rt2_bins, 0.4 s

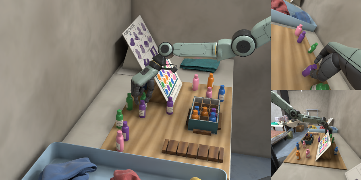R 725 -375 103, 6 1 -100, 100 7 6, 16, tips 19 32 149, 20 80 151, 8 53 89, -14 49 80. Base. Camera 1314 937 908, -35 -82 -46, -92 39 0

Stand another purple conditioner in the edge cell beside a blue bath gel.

0 127 128 128 128 128 128 255 128 135 128 130 120 128 128 128 128 128 128 128 128 128 128
